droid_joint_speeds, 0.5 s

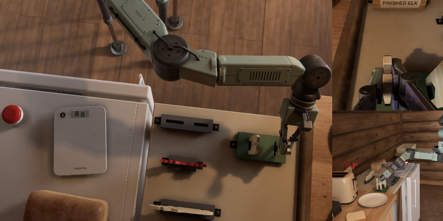R joints -45 103 -96 61 -122 95 93, 565 658 109, 72 12 -69, 16 -99 0, 8. Torso joints 619. Base. Camera 722 345 1084, -16 -5 -99, -28 96 -1

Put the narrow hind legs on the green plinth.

[0.00, -0.02, -0.01, 0.00, -0.01, -0.02, 0.02, 1.00, 0.000, 0.000, 0.000, 0.000]
